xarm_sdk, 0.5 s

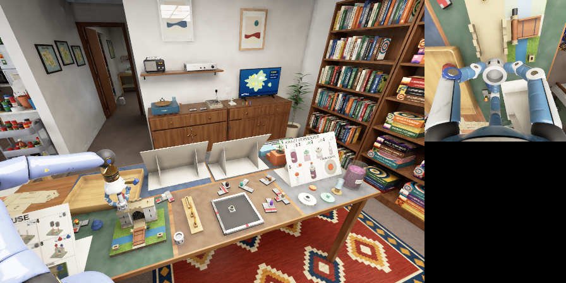R 491 -54 163, 0 -1 -100, -80 60 -1, 38, tips 0 -27 147, 22 13 147, -25 14 147. Base. Camera -207 -302 801, 85 -24 -47, -29 -96 -2
arm.set_servo_cartesian([491.5, -54.3, 163.2, -179.6, -0.1, -127.1])
arm.set_gripper_position(230)
arm.move_thumb(0.0, -27.3, 146.7)
arm.move_index(21.9, 13.3, 146.7)
arm.move_middle(-24.9, 14.3, 147.0)
base.move(0.0, 0.0, 0.0)

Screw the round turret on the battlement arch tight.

arm.set_servo_cartesian([492.1, -54.1, 166.8, -179.6, -0.2, -133.4])
arm.set_gripper_position(149)
arm.move_thumb(0.0, -28.3, 146.7)
arm.move_index(21.8, 12.3, 146.7)
arm.move_middle(-24.0, 14.2, 147.0)
